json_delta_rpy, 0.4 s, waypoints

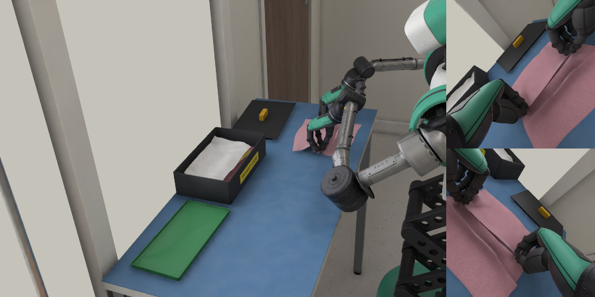R 459 -261 16, -1 1 -100, 96 27 0, 0, tips 16 47 121, 23 57 125, 4 55 124, -12 53 121, -28 55 109. L 450 -72 19, 1 0 -100, -97 26 -1, 0, tips 14 -40 125, 22 -51 126, 3 -50 125, -13 -47 121, -28 -49 109. Base. Camera 113 1360 849, 38 -78 -49, -92 -39 -8

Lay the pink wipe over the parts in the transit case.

{"right": {"position": {"x": 0.0, "y": 0.0, "z": 10.0}, "rotation": {"roll": -0.2, "pitch": -0.3, "yaw": 0.0}, "thumb": {"thumb_x": 3.2, "thumb_y": 20.0, "thumb_z": -11.0}, "index": {"index_x": -2.8, "index_y": -15.7, "index_z": -5.8}, "middle": {"middle_x": -0.1, "middle_y": -4.0, "middle_z": -2.0}, "ring": {"ring_x": 0.0, "ring_y": -1.0, "ring_z": 0.0}, "little": {"little_x": 0.1, "little_y": 0.0, "little_z": 0.0}}, "left": {"position": {"x": 0.0, "y": 0.0, "z": 10.0}, "rotation": {"roll": 0.0, "pitch": -0.1, "yaw": 0.0}, "thumb": {"thumb_x": 4.7, "thumb_y": -34.0, "thumb_z": -17.1}, "index": {"index_x": -3.9, "index_y": 20.2, "index_z": -9.9}, "middle": {"middle_x": 1.4, "middle_y": 9.4, "middle_z": -4.9}, "ring": {"ring_x": 0.1, "ring_y": 0.0, "ring_z": -0.3}, "little": {"little_x": 0.1, "little_y": 0.0, "little_z": 0.0}}, "base": {"forward": 0.1, "left": -0.4, "turn_left": 0.0}}
